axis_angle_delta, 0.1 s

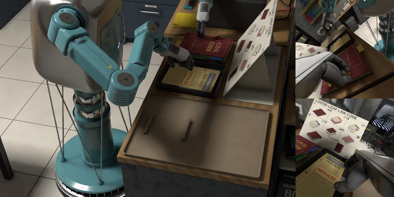R 436 -21 103, 2 33 -94, 100 -6 0, 37, tips 15 11 124, 15 82 126, 6 43 74. L 436 331 46, -1 1 -100, -17 99 1, 10, tips 16 -34 123, 24 -60 125, 6 -58 124. Base. Camera 806 -1446 1143, -27 73 -63, 95 30 -5

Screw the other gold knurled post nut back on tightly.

right position: 0.0 0.0 0.0; gripper: 3.7; thumb: 0.0 0.0 0.0; index: 0.0 0.1 0.0; middle: 0.0 0.0 0.0
left position: 0.0 -0.1 0.0; rotation: -0.02 -0.01 -1.00 28.5; gripper: 0.0; thumb: 0.1 -1.1 -0.3; index: -0.1 0.5 -0.2; middle: 0.0 0.5 -0.2
base: 0.0 0.0 0.0
